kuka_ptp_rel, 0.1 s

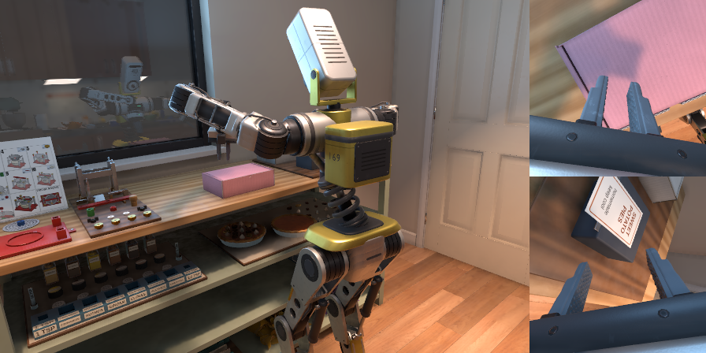R joints 89 56 -90 122 40 -98 7, 501 -291 150, 63 -43 -64, 53 -36 76, 64. L joints 118 35 -118 92 103 -66 18, 533 161 149, 26 -8 -96, -55 -83 -8, 24. Torso joints 416. Base. Camera -798 723 453, 84 -47 -27, -50 -86 -4

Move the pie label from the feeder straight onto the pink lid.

R: PTP_REL {A1 -0.01, A2 0.06, A3 0.00, A4 0.03, A5 0.00, A6 0.04, A7 -0.01}
L: PTP_REL {A1 -0.27, A2 0.51, A3 0.14, A4 -1.24, A5 0.03, A6 0.41, A7 2.50}
